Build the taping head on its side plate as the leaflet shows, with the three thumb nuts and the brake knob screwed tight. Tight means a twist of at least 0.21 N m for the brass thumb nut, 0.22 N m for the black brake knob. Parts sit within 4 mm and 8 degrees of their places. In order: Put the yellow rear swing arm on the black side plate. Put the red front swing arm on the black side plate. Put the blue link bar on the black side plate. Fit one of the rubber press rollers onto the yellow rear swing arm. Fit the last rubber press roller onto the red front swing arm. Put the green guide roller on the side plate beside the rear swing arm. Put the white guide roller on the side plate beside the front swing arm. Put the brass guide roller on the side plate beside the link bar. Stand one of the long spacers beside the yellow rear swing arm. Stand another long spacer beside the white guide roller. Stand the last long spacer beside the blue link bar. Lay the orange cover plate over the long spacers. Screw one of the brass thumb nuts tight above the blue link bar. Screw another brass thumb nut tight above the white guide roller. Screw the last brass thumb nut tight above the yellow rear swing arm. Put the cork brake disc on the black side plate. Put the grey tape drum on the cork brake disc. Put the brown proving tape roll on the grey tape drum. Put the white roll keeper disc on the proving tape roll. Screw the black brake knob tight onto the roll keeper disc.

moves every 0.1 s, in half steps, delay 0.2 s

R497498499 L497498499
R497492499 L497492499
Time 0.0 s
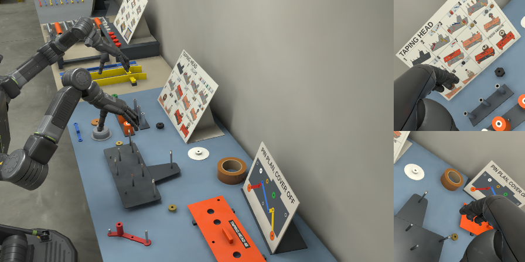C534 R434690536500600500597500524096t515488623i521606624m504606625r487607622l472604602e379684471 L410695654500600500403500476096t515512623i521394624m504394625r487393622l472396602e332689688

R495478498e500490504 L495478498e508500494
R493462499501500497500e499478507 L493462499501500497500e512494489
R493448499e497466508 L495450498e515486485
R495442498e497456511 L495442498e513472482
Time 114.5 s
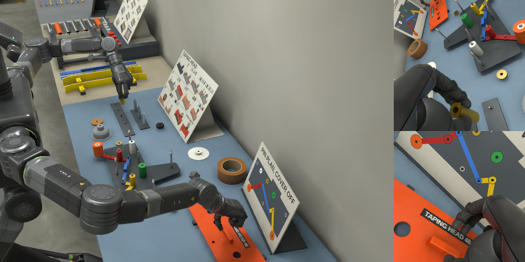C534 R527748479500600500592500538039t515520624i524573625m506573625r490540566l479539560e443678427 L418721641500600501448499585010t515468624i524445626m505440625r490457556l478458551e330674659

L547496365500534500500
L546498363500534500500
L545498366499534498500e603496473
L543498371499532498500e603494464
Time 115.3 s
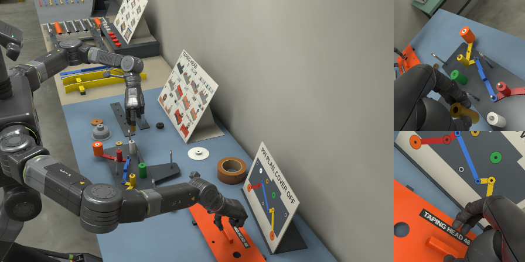C534 R527748479500600500592500538039t515520624i524573625m506574625r490540566l479539560e443677427 L437721589500600500492500600010t515468624i524445626m505440625r490457555l478458551e368673651

L517522442499514498500
L510530468t501484495i497509496
L502532487
L497528499
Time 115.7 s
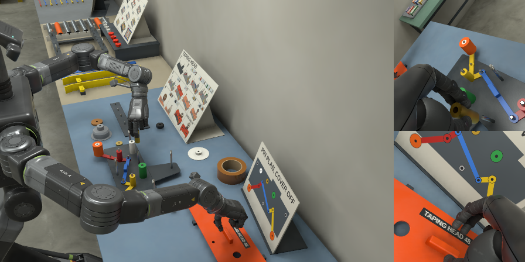C534 R527748479500600500592500538039t515520624i524573625m506573625r490540566l479539560e443677427 L442723575500600500504500600010t515468624i524445626m505440625r490457555l478458551e382674643

L496516502
L498506501
hold
hold
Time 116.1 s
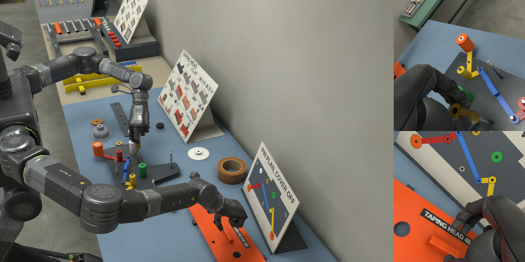C534 R527748479500600500592500538039t515520624i524573625m506573625r490540566l479539560e443677427 L442729573500600500505500600011t514469624i523446625m505440625r490457555l478458551e384677642

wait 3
L495498503
L496498505
hold
hold
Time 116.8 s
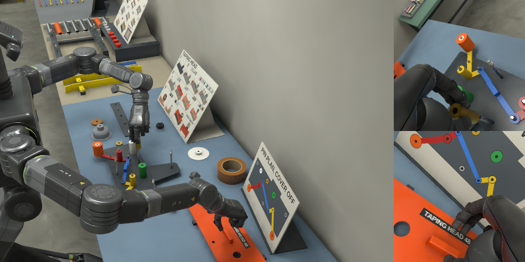C534 R527748479500600500592500538039t515520624i524573625m506573625r490540566l479539560e443677427 L442729573500600500504500600011t514469624i523446625m505440625r490457555l478458551e384678642

hold
L496500500
L494504501
L491508500499500498500
L491508500
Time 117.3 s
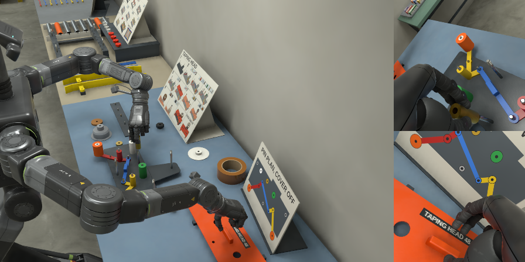C534 R527748479500600500592500538039t515520624i524573625m506573625r490540566l479539560e443677427 L442730574500600500504500600011t514469624i523446625m505440625r490457555l478458551e383678642

L494508501
L496510502
L498510501
L498508501
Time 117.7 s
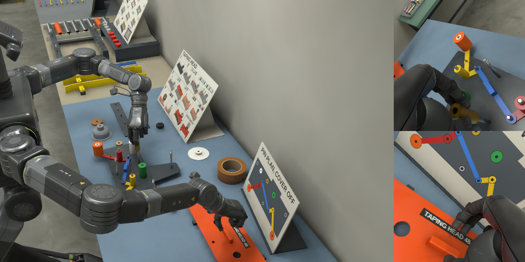C534 R527748479500600500592500538039t515520624i524573625m506574625r490540566l479539560e443677427 L441731574501600499504501600011t514469624i523446625m505440625r490457555l478458551e383679643

L498504501
L498504501
L496504500
L496504502
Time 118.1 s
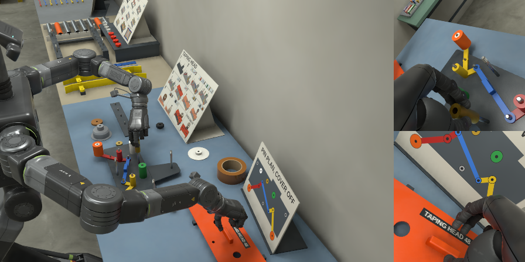C534 R527748479500600500592500538039t515520624i524573625m506573625r490540566l479539560e443677427 L441734574501600499504501600011t514469624i523446625m505440625r490457555l478458551e383680643

L496502502
L498500501
hold
hold
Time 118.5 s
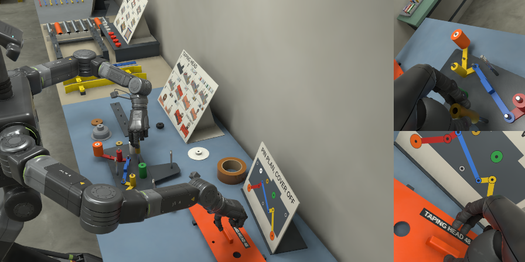C534 R527748479500600500592500538039t515520624i524573625m506573625r490540566l479539560e443677427 L441735574501600499504501600011t514469624i523446625m505440625r490457555l478458551e383681642

L496500502
L496514502t501483495i498508497m500511495
L496532502
L498546501
L498550501e503524494
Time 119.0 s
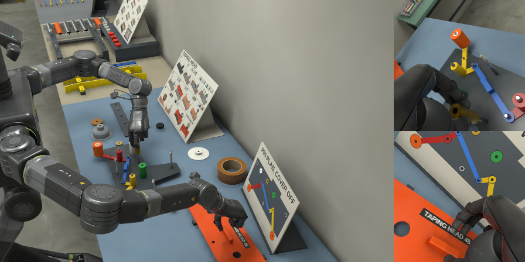C534 R527748479500600500592500538039t515520624i524573625m506573625r490540566l479539560e443677427 L441736574501600499504501600011t514469624i523446625m505440625r490457555l478458551e382682642

L498542501e503520494
L496530502e501512497
L498520501e501508497
L498512501
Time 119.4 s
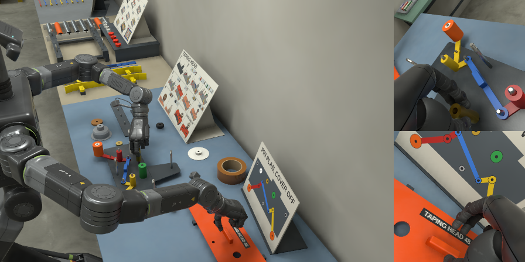C534 R527748479500600500592500538039t515520624i524573625m506573625r490540566l479539560e443677427 L441745574501600499504501600011t513469624i523446626m505440625r490457555l478458551e383686642

L498504501
hold
hold
Lt501487496i499506498m500508496
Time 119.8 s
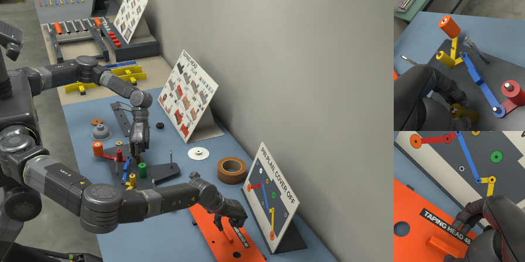C534 R527748479500600500592500538039t515520624i524573625m506574625r490540566l479539560e443677427 L441749574501600499504501600011t513469624i523446626m505440625r490457555l478458551e383687641

L496498502t500496499i500502499m500503499
L496496502t500501500i500499500m500499500
L496492502t500501500m500499500
L498472501t500502500i499498500m500498500
L498448501t500502500i499498500m500498500
L497424504499496498500t501505500i500492500m500495500r500501501l500501501
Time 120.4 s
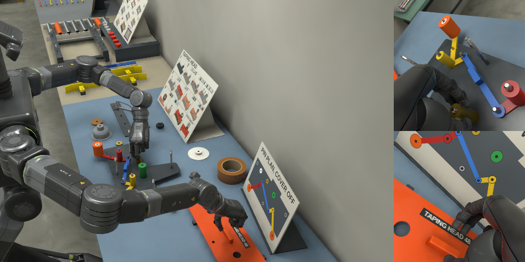C534 R527748479500600500592500538039t515520624i524573625m506573625r490540566l479539560e443677427 L441748574501600499504501600014t513470624i524444626m505438626r490457555l478458551e383687641

L498412513498490501500t501509500i500486500m500490500r500501502e488454515
L495420550500474500500t501511500i500485500m501489500r500501505l501502505
L493442590500462500500t501506500i500489500r500501504l501501504
L492470624500452500500r500501506l501501506
